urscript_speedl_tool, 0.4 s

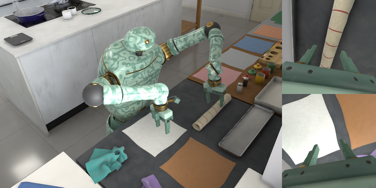R 54 848 860, 6 100 -7, 59 -9 -80, 60. L 358 878 1069, 10 99 -10, -73 15 67, 69. Base. Camera 1734, -4 60 80, 100 6 0

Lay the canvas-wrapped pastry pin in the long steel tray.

speedl(in_tool([0.000, 0.000, 0.000, 0.00, 0.00, 0.00]), a=5) # right
rq_move(116) # right
speedl(in_tool([0.002, 0.011, 0.075, -0.24, 0.00, 0.03]), a=5) # left
rq_move(96) # left
set_base([0.000, 0.000, 0.000])
